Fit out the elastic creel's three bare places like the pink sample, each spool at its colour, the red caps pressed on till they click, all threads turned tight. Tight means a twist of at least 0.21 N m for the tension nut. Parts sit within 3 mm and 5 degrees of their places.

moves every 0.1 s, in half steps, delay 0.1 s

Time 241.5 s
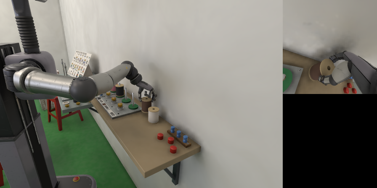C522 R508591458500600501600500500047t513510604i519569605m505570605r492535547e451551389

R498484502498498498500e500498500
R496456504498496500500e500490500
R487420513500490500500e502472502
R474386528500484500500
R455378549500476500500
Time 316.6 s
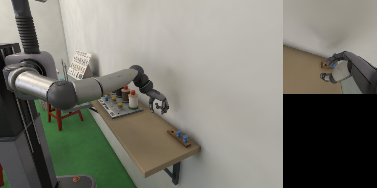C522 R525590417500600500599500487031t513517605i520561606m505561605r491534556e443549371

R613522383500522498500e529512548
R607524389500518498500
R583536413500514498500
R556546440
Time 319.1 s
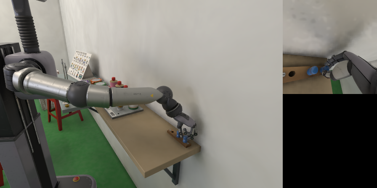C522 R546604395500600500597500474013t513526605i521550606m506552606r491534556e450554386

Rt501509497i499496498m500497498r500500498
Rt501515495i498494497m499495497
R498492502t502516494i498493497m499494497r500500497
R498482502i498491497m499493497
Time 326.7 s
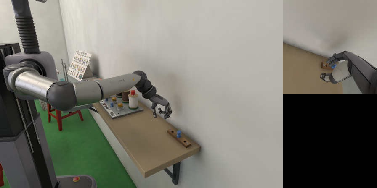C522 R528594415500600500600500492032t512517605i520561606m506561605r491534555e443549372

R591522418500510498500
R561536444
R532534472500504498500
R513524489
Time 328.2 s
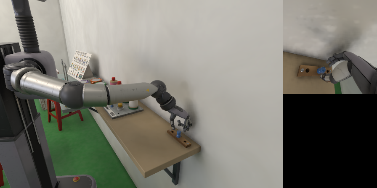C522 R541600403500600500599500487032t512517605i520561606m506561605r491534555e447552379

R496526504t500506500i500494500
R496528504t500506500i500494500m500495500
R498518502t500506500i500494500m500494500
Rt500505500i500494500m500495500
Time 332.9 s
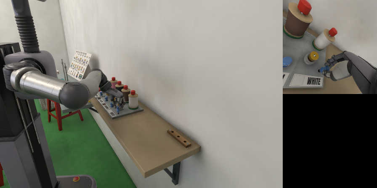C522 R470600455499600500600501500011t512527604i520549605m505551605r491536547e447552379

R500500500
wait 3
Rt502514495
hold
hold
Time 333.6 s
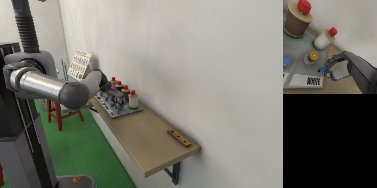C522 R470600455499600500600501500011t512527604i520549605m505551605r491536547e447552379

R498500504498500498500
R496502504t502512496i499495498m500494497
R496506504t502510497i499496499m500495498
R496510504
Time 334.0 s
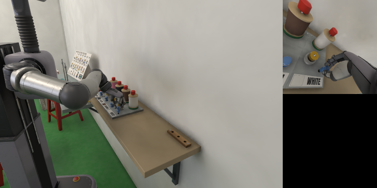C522 R470600455500600499600500500011t512527604i520550605m505551605r491536547e447552379

R498516502i499495499
R498518502t501509497e498518500
R500518502e498518498
R498514502e498514498
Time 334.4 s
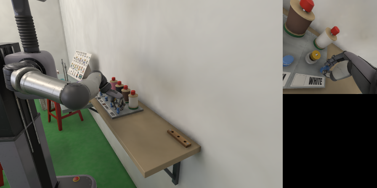C522 R470603455500600499600500500011t513527604i520550606m506552605r491536547e447553380

Re500504500
hold
hold
hold
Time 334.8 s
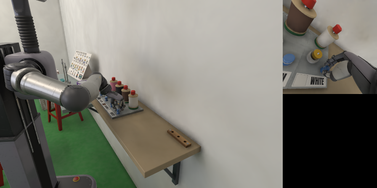C522 R470604455500600499600500500011t513527604i520550606m506551605r491536547e447555380

hold
Rt500505499i499498499m500497499
R500498502t500499500i500499500m500499500
Rt500498500i500502500m500502500
R500496502t500497500i500503500m500503500
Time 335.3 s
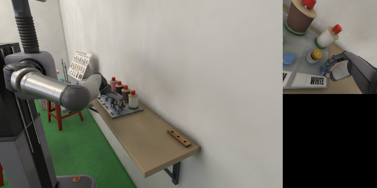C522 R470604455500600499600500500014t513525604i520550606m506552605r491536547e447555380

R498488502t500497500i500504500m500505500
R498474500t500493500i500510500m500508500r500499502
R500442492500494500500t500485500i500517500m500515500r500499504
R503410478500488500500t500481500i500521500m500519500r500499504e486454467
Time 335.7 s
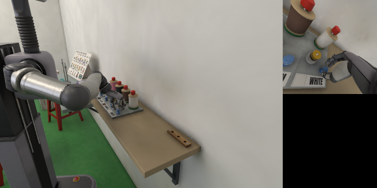C522 R470602455500600499600500500024t512521604i520557606m506558605r491536547e447554380

R507378457500480500500r500499505e468444438
R512362437500472500500r500499504
R513354423502468500500r500499504
R513364417502468500500r500499503e427452416
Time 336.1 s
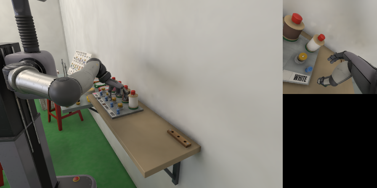C522 R472580446500600499599500514059t512504604i520575606m506575605r491534554e440543368

R512398427502476500500
R511440443500484500500
R506476466
R503496486
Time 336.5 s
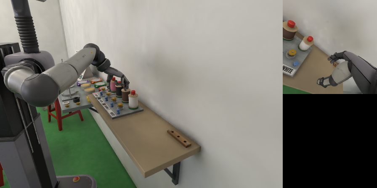C522 R473568437500600500597500524060t512503604i520576606m506575605r491534555e433540359

R500502496500498500500
hold
hold
hold
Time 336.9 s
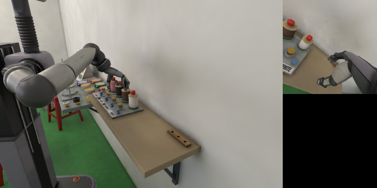C522 R474568435500600500597500526060t512503604i520576606m506575605r491534555e431540358

hold
hold
hold
hold
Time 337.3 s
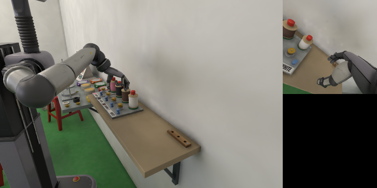C522 R474568435500600500597500526060t512503604i520576606m506575605r491534555e431540357

hold
hold
hold
hold
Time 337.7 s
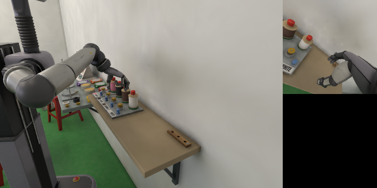C522 R474568435500600500597500526060t512503604i520576606m506575605r491534555e431540357

done
